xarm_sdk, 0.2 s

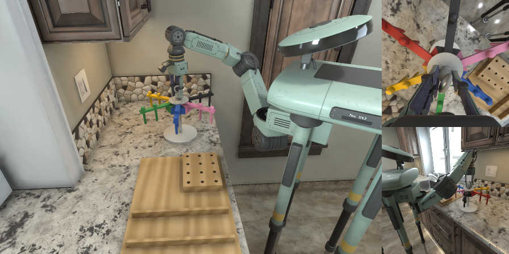R 642 59 230, 0 0 -100, -94 33 0, 27. Base. Camera 27 841 654, 49 -70 -52, -83 -56 -2
arm.set_servo_cartesian([642.3, 59.1, 229.7, 179.9, 0.0, -109.3])
arm.set_gripper_position(195)
base.move(0.0, 0.0, 0.0)

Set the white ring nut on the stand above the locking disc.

arm.set_servo_cartesian([643.2, 59.5, 229.8, 179.9, 0.0, -109.2])
arm.set_gripper_position(345)
